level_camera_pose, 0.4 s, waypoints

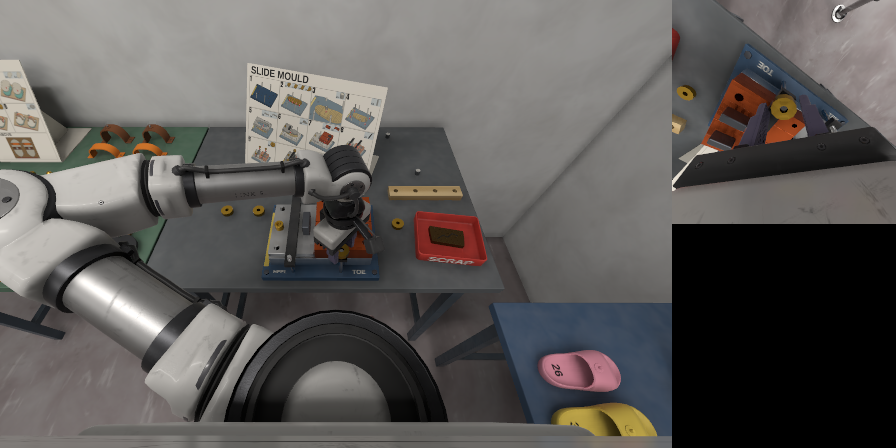R 12 502 292, -1 100 1, -65 0 -76, 43. Base. Head 0 54. Camera 609, 0 81 58, 100 0 0
R503626323499600501435500424043 B500500500 E500500

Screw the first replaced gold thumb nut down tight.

R503625323499600501481500402003 E499500
